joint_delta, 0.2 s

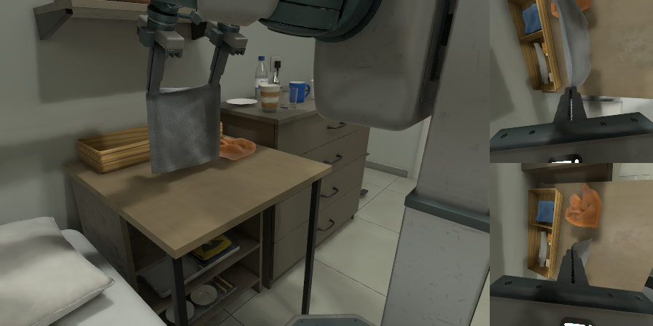R joints 91 23 -82 120 -110 99 4, 576 -37 1046, 42 0 -91, -91 0 -42, 3. L joints 103 43 -97 128 74 -84 -3, 575 175 1046, 42 0 -91, -91 0 -42, 5. Torso joints 714. Base. Camera -176 597 1160, 65 -67 -37, -72 -70 -1

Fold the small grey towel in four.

R499503499503499500500502 L500497500499499499503501 B500500500
